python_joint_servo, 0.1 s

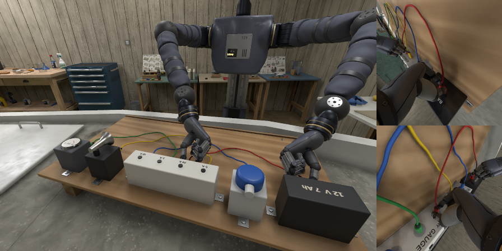R joints 95 8 -139 64 58 -6 -25, 729 -42 44, 85 -13 -51, -12 90 -42, 1, tips 22 36 123, 16 58 126, 6 45 63, -10 43 56, -22 42 51. L joints 98 36 -140 76 30 1 -11, 705 257 43, 83 21 -51, 2 91 41, 2, tips 18 -34 124, 16 -57 126, 7 -45 63, -10 -43 56, -22 -42 51. Torso joints 855. Camera 1083 103 374, -82 -33 -46, -36 93 -2
right.servo_j([1.656, 0.143, -2.426, 1.123, 1.016, -0.096, -0.433])
right.gripper.move(0.001)
right.move_thumb(0.022, 0.036, 0.123)
right.move_index(0.016, 0.058, 0.126)
right.move_middle(0.006, 0.045, 0.063)
right.move_ring(-0.010, 0.043, 0.056)
right.move_little(-0.022, 0.042, 0.051)
left.servo_j([1.706, 0.620, -2.444, 1.330, 0.527, 0.011, -0.186])
left.gripper.move(0.002)
left.move_thumb(0.018, -0.034, 0.124)
left.move_index(0.016, -0.057, 0.126)
left.move_middle(0.007, -0.045, 0.063)
left.move_ring(-0.010, -0.043, 0.056)
left.move_little(-0.022, -0.042, 0.051)
torso.move(0.855)

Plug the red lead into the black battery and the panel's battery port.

right.servo_j([1.616, 0.208, -2.297, 1.168, 0.971, -0.186, -0.511])
right.gripper.move(0.000)
right.move_thumb(0.020, 0.066, 0.109)
right.move_index(0.023, 0.025, 0.108)
right.move_little(-0.021, 0.042, 0.051)
left.servo_j([1.710, 0.646, -2.424, 1.366, 0.513, -0.020, -0.199])
left.gripper.move(0.000)
left.move_thumb(0.019, -0.068, 0.109)
left.move_index(0.023, -0.022, 0.107)
left.move_little(-0.021, -0.042, 0.052)
